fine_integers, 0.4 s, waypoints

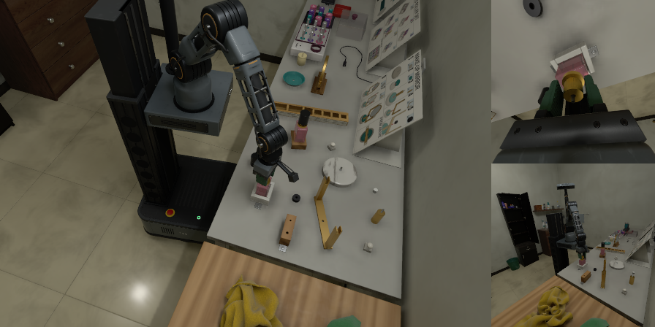R 378 -292 893, 0 0 -100, -39 -92 0, 38. Base. Camera 366 -922 1777, -6 60 -80, 99 16 5
37783,-29178,89271,30782,-6195,5,3772,0,0,0

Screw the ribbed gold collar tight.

37776,-29201,89288,30469,7578,13,3772,7,0,3
